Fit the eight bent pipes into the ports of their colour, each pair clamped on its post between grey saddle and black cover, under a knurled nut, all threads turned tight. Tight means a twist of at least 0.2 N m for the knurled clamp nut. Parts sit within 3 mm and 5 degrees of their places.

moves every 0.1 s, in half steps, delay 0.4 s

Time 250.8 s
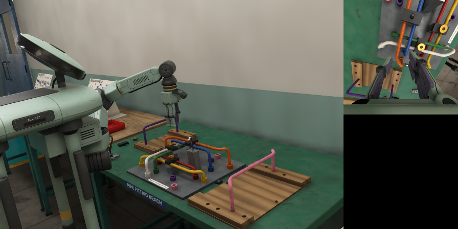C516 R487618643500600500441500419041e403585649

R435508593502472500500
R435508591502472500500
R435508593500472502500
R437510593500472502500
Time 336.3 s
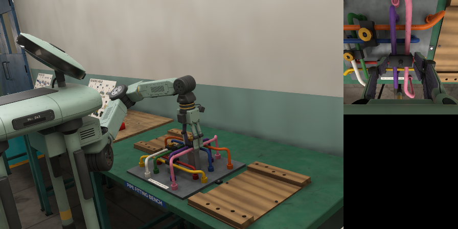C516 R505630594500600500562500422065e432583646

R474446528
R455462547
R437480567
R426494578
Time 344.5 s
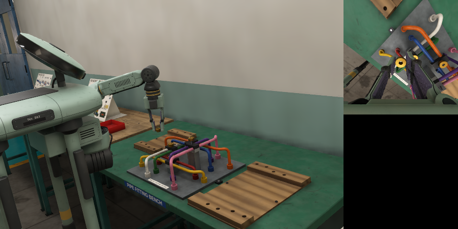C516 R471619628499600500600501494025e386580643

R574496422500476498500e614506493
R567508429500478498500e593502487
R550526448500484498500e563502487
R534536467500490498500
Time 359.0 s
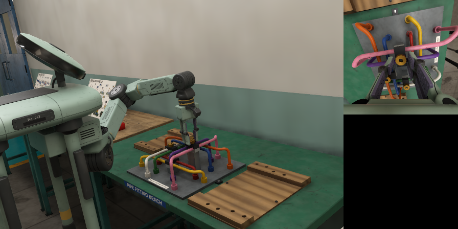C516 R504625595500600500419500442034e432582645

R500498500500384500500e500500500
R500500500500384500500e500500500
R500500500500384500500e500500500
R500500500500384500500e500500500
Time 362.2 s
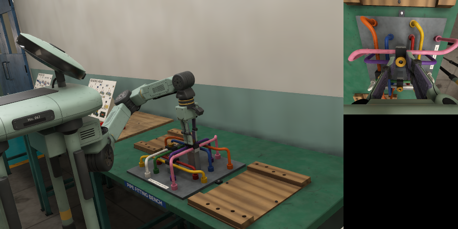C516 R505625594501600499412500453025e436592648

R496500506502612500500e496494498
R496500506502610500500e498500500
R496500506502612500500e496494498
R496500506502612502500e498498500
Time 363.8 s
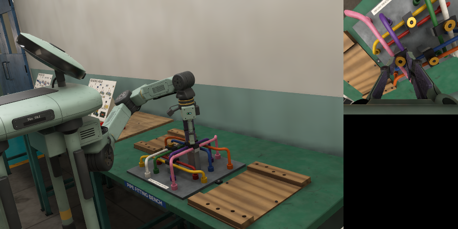C516 R504625594500600499488501599030e436591648

R500500500500382500500e492484495
R500502500500386500500e498496498
R500500500500386500500e502506502
R500500500500386500500e500502500
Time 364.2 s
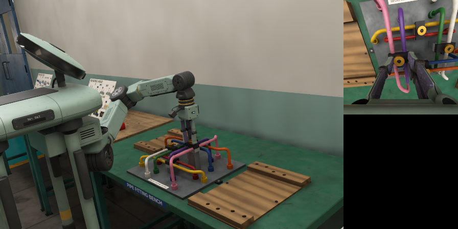C516 R504625595500600500438500579034e432585646

R500500500500386500500e498498500
R500500500500384500500e498498500
R500500500500384500500e500500500
R500500500500386500500e500500500
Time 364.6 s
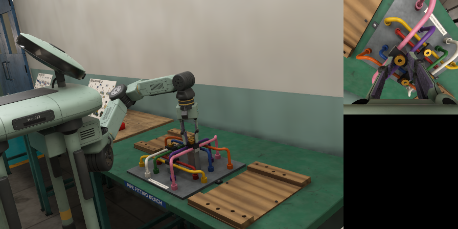C516 R504626595500600500400500499034e432583645

R500498500500386500500e500502502
R500500500500384500500e500502502
R500500500500386500500e500502500
R500500500500386500500e500502500
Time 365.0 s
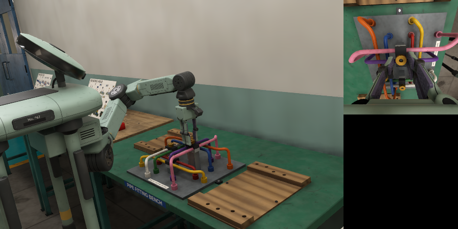C516 R504626595500600500426500433034e432583645

R500500500500386500500e500500500
R500500500500386500500e500500502
R500500500500386500500e500502502
R500500500500384500500e498496498
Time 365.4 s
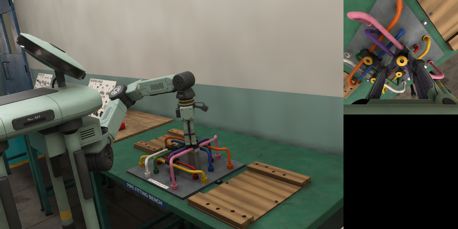C516 R504626595500600500499500400034e432583645

R500500500500386500500e500498498
R500500500500384500500e502502500
R500500500500386500500e500498498
R500500500500386500500e496492496
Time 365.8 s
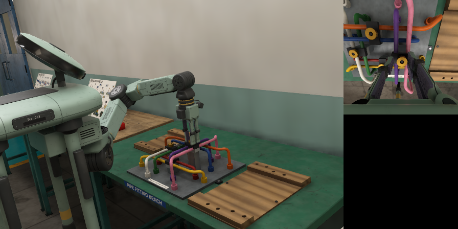C516 R504626595500600500572500430034e432583646

R500500500500392500486e494488496
R500500500500426500500
R500500500500474500500
R500500500500536500500
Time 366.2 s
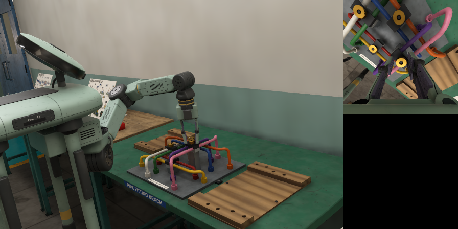C516 R504626595500600500600500505034e432583645

R500500500500582500500e523546516
R500500500500604500500
R498500500500612500494
R498500500500612500500e515528507
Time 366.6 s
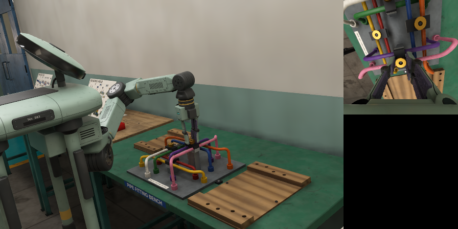C516 R504626595500600500593500536025e431582645

R496500500500612502500e506514504
R496500500500610502500e500500500
R494500500500612502500e496494498
R494500500500612502500e498500500
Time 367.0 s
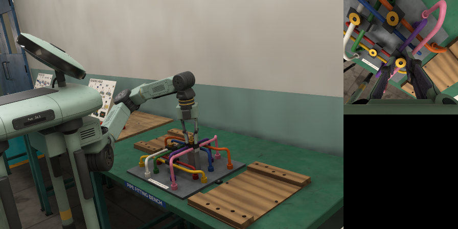C516 R505626595501600500596499472025e435590647

R492500503502610502500e500504502
R492500503502610502500e502506502
R492500505502610502500e496498500
R492500507500610502500e498500500
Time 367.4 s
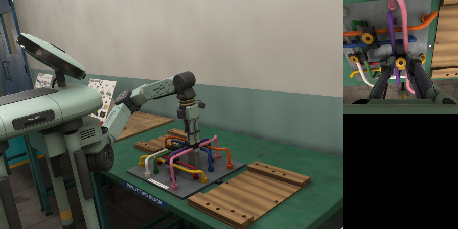C516 R505626594501600500548499412025e436591648

R494500506502610502500e498498500
R494500506502608502500e498494498
R494500506502610502500e500500500
R496500506502610502500e496492498
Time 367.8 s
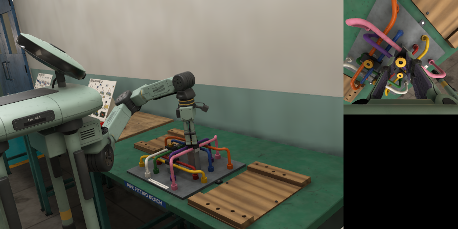C516 R505626594501600499462500407025e436592648

R496500506502612502500e500496498
R496498506502610500500e498496498
R496498506502612500500e502506502
R496498506504608500500e500500500
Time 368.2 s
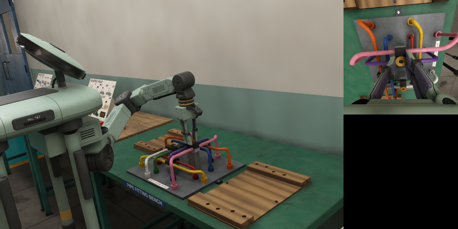C516 R505626594501600499412500452024e436592648

R496498506504608500500e498494498
R496498506502610500500e498498500
R496498506502612500500e496494500
R496498506502610500500e498498500
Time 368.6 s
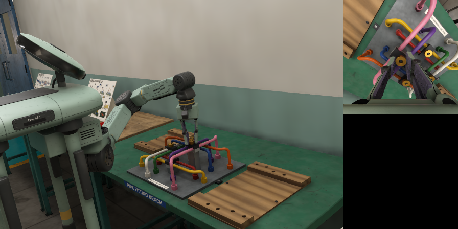C516 R505626594500600499404501527024e436592648

R496498506502604500500e494492498
R496498506502568502500
R496498506502526502500
hold
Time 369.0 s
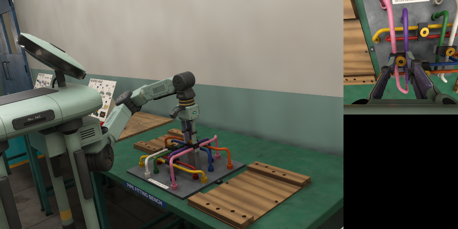C516 R505626594501600499451501587024e437592648

R496498506502500500500
hold
R496498506502496500510
R496500506502482502500
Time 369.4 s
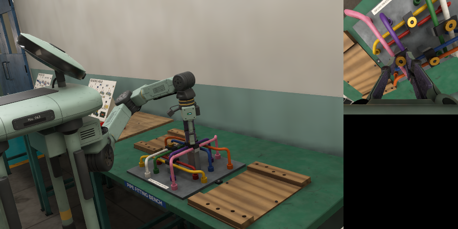C516 R505626594500600499489501599024e437592648

R498500504500464502500e488476495
R500502500500432500500
R500500500500402500500
R500500502500388500500e485472491
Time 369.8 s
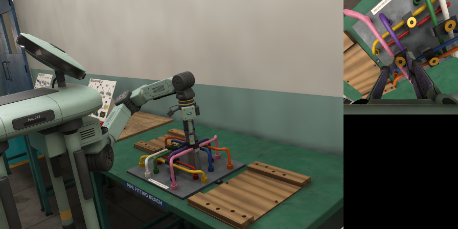C516 R504626595501600500487500599030e436592648

R500500500500384500500e492484495
R500500500500384500500e498496498
R500500500500386500500e498498498
R500498500500386500500e500500500
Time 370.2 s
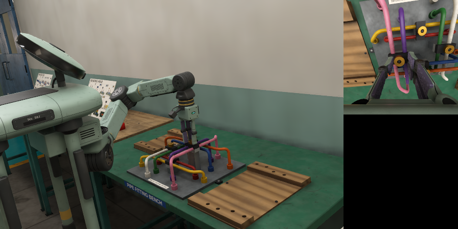C516 R504626595500600500438500579034e433585646

R500500500500384500500e500500500
R500500500500386500500e500502502
R500500500500384500500e500502502
R500500500500386500500e500502502
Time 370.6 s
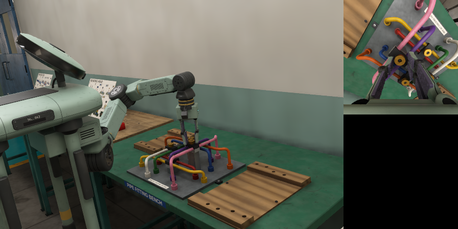C516 R504626595500600500400500508034e432583645

R500500500500384500500e500502500
R500500500500384500500e496496498
R500500500500386500500e498498500
R500500500500384500500e502504502
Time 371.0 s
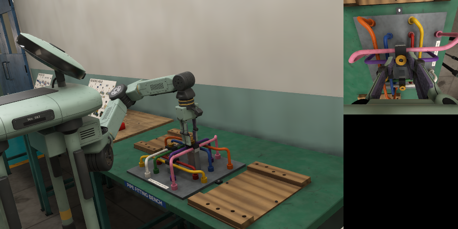C516 R504626595500600500426500433034e432583645

R500500500500388500500e500500500
R500500500500384500500e500500500
R500498500500384500500e502504502
R500500500500386500500e500500500
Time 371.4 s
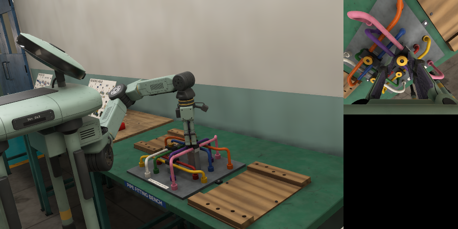C516 R504626595500600500499500400034e432583645

R500500500500386500500e500500500
R500500500500384500500e498496498
R500500500500384500500e498496498
R500500500500384500500e494486494
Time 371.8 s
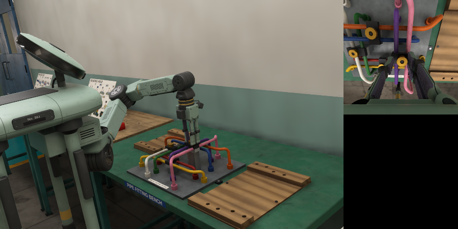C516 R504626595500600500572500431034e432583646

R500500500500392500466e496492496
R500500500500428500500
R500500500500478500500
R500500500500538500500e513522509
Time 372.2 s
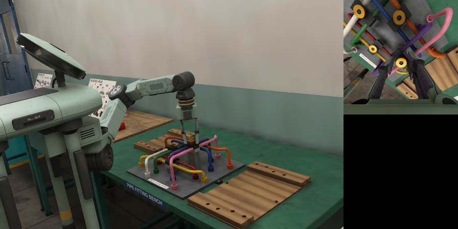C516 R504626595500600500599500515034e431582645

R500500500500584500500
R500500500500610500500
R498500500500612500500
R498500500500614500500e513528507
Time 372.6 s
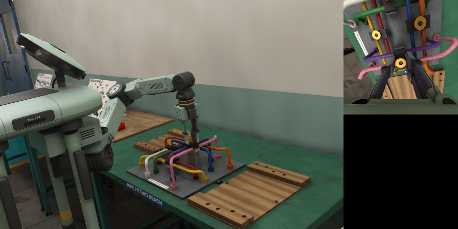C516 R504626595500600500590500543025e430581645

R496500500500614502500e502506502
R496500500500616502500e500504502
R494500500500614502500e498498500
R492500501500612502500e498500500
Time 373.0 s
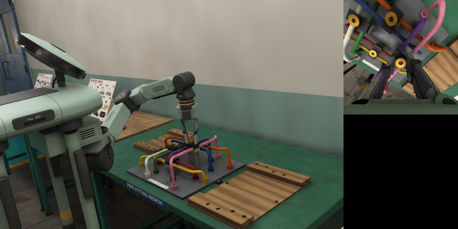C516 R505626595501600500595499470025e436590648

R492500503502614502500e496498500
R492500505502616502500e496498500
R492500505502616502500e500504502
R492500507502614502500e496496500
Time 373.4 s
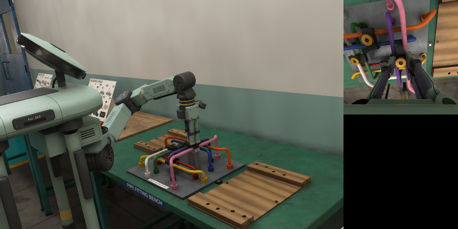C516 R505626594501600500535499406025e436591648

R492498507502614502500e498498500
R493498509502614502500e498496498
R495498508502612502500e498496498
R495498508504612502500e500498500
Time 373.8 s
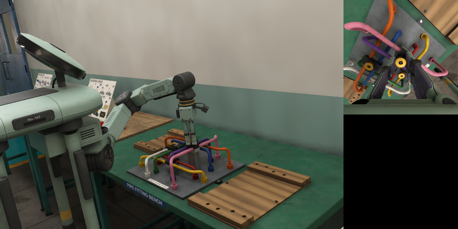C516 R505626594501600499465500406025e436591648

R495498510504614502500e498494498
R497498510504614500500e498498500
R497498510504614500500e496494498
R499498510504614500500e496492498
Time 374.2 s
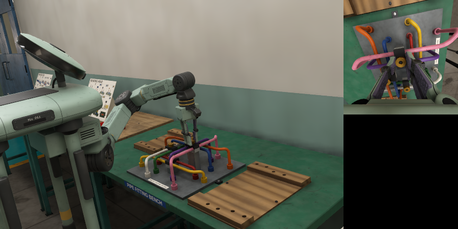C516 R505626594501600498408500460024e436591648

R499498510504614500500e498498500
R499498510504602500500e502504502
R501498510502588500500e498498500
R501498510502574500500
